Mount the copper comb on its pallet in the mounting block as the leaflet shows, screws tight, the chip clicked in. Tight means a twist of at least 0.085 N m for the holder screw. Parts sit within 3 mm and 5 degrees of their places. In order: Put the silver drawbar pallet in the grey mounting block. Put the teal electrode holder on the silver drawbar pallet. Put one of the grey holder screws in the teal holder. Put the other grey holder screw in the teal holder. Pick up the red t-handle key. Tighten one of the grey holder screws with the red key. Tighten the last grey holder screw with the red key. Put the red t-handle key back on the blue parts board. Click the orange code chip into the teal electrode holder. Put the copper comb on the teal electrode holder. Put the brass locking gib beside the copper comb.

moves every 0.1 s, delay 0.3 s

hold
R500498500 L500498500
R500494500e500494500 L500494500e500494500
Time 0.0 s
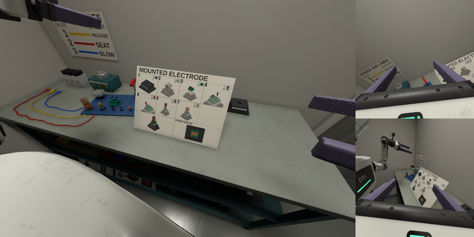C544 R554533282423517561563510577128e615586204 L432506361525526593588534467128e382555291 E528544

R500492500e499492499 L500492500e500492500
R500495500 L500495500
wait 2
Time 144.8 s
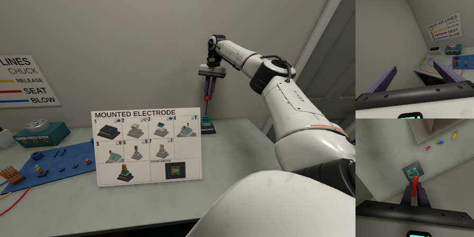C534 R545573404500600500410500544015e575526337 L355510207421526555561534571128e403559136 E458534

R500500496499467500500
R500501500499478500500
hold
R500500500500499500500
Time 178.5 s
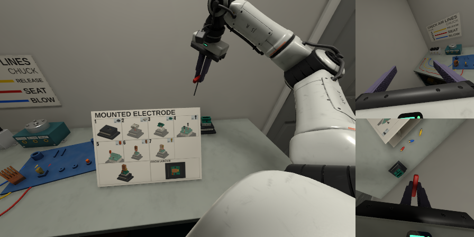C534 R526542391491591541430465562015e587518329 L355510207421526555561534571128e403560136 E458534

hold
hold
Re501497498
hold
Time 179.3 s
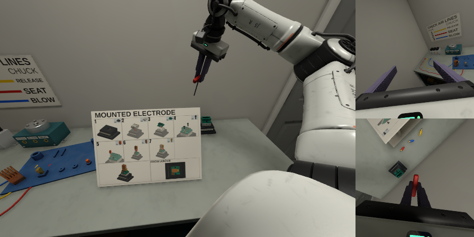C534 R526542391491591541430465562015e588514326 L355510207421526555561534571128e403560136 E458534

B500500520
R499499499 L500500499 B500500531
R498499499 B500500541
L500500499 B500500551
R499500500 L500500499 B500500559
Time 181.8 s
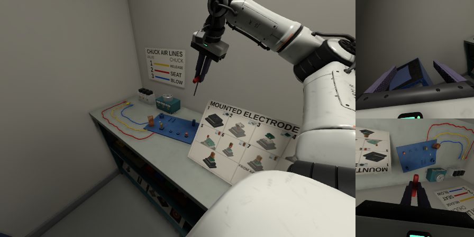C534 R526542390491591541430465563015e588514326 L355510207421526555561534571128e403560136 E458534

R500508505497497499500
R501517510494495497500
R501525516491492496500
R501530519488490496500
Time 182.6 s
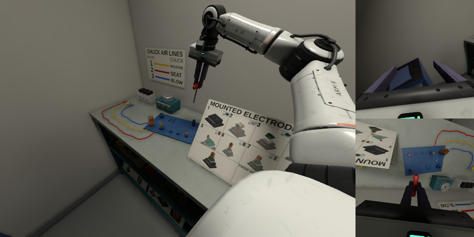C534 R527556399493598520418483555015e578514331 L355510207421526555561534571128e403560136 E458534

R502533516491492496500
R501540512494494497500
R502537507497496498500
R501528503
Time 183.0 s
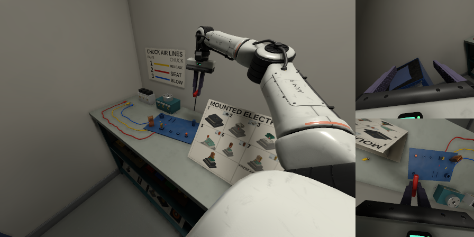C534 R528570407498600502410497544015e558518338 L355510207421526555561534571128e403560136 E458534

R500515501
R500505500
hold
hold
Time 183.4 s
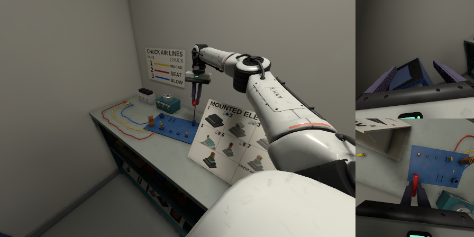C534 R528583409500600499409500541015e555524340 L355510207421526555561534571128e403560136 E458534

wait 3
R501500500
hold
hold
R500501500
R500503500
R500505500
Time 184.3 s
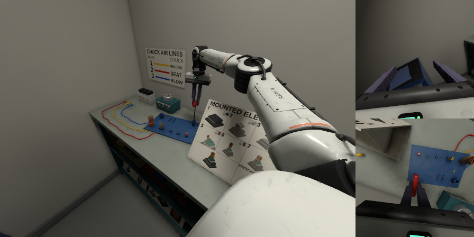C534 R528583409500600500409500541015e556524340 L355510207421526555561534571128e403560136 E458534

R500508500
R500513500
R500517500
R500519500
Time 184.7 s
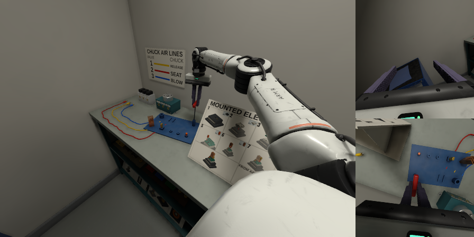C534 R528586409500600500409500541015e557525340 L355510207421526555561534571128e403560136 E458534

R500518500
R500513500
R500509500
hold
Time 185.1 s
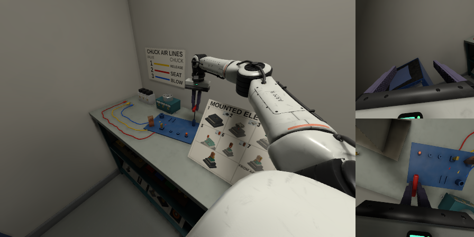C534 R528594409500600499409500541015e559528340 L355510207421526555561534571128e403560136 E458534

hold
R500501500500500500512
hold
hold
R500500500
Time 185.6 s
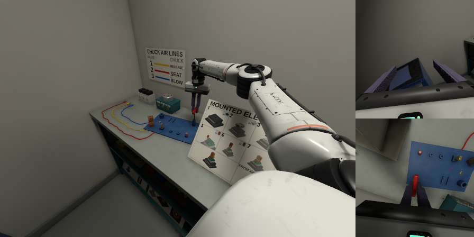C534 R528596409500600500409500541015e559529341 L355510207421526555561534571128e403560136 E458534

R500498500
R500489500
R499480499
R497472496501502499500e500483496
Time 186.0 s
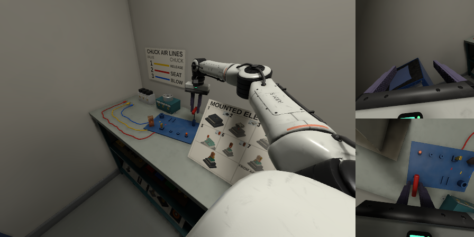C534 R529596409500600500409500541027e559529341 L355510207421526555561534571128e403560136 E458534

R495469490502503498500
R490479480503505498500
R485493472504507498500
R483505468504508497500
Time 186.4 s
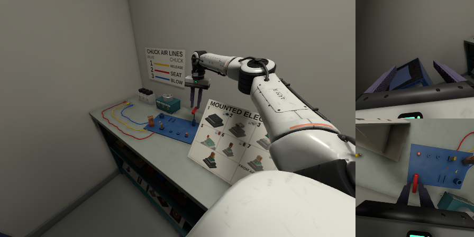C534 R527585407501600501410500543027e560522339 L355510207421526555561534571128e403560136 E458534

R482515465504509497500
R481524466504509497500e513509499
R483531469504508497500
R486536475503506498500
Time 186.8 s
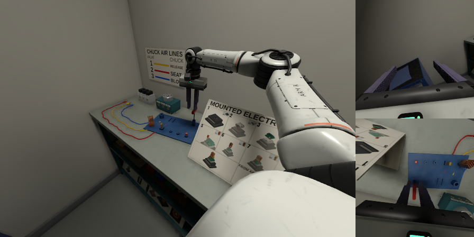C534 R520586393506599508416500554027e571520336 L355510207421526555561534571128e403560136 E458534

R489537479502505499500
R494533486501504499500
R498525495
R500516500500500501500
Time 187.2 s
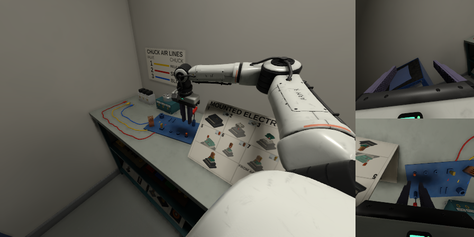C534 R514601381511599513422500563027e572525337 L355511207421526555561534571128e403560136 E458534

R501507501
hold
hold
hold
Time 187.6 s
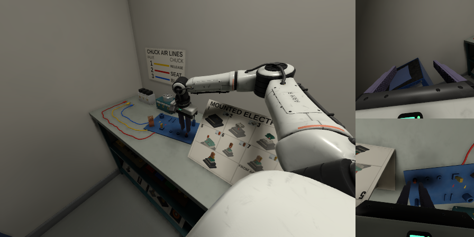C534 R513609380511598514423500564027e572527338 L355511207421526555561534571128e403560136 E458534

R500507501
R501514502e499509502
R501517502e499511502
R501517502
R500514501
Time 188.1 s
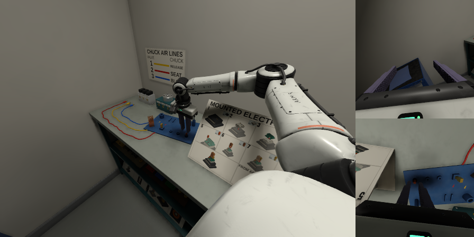C534 R514611380511598514423500564027e571529338 L355511207421526555561534571128e403560136 E458534

R500511501
hold
hold
R500500500500500500473
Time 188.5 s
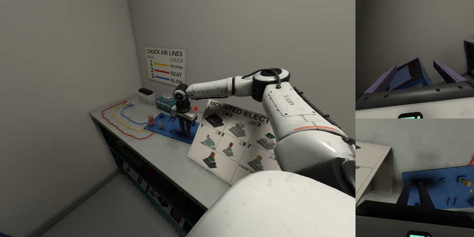C534 R514617381511598514423500564027e571532339 L355510207421526555561534571128e403559136 E458534

hold
hold
hold
hold
hold
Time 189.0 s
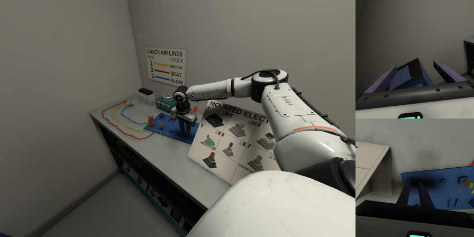C534 R514618381511598513423500564027e571532339 L355510207421526555561534571128e403559136 E458534

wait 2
R500489500
R500476500
R500463501501499500500
R501455503503498499500
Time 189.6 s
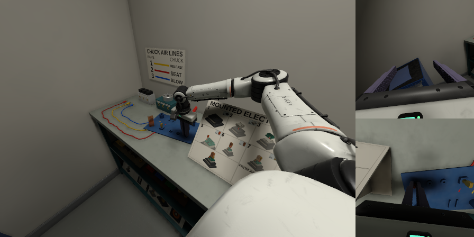C534 R514618381511598513423500564011e571531339 L355510207421526555561534571128e403559136 E458534

R502450507506495498500
R503448512510491497500e506482494
R504449515513489496500
R504449515514489496500
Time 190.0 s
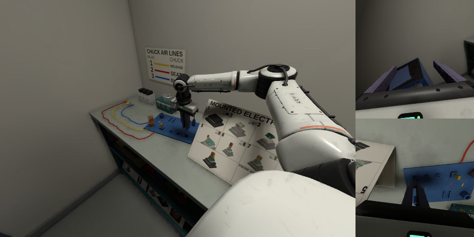C534 R514600382511598518421498561011e574526337 L355510207421526555561534571128e403559136 E458534

R504449516514489496500
R503449516514489496500
R503449516514489496500
R502449515514488496500e508489493
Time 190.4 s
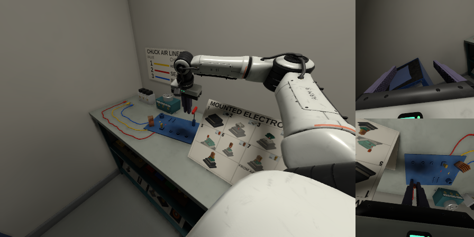C534 R515577389511592538412491546011e578520334 L355510207421526555561534571128e403560136 E458534

R502450515513488497500e508490493
R502453514513490497500e507493494
R502463511511492497500
R501474507507494498500
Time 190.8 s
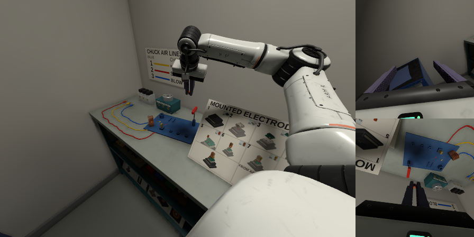C534 R517554396506581558404488527011e581516331 L355511207421526555561534571128e403560136 E458534

R500487504504497499500
hold
R500500500
hold
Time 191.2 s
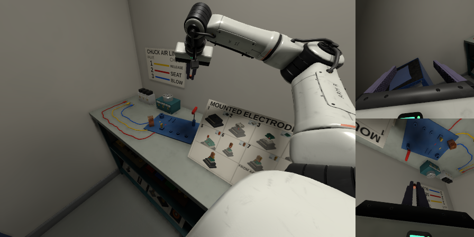C534 R517540400502572569402489514011e583515330 L355511207421526555561534571128e403560136 E458534

hold
B500500495
B500500485
B500500475
R501501500 L500500501 B500500465
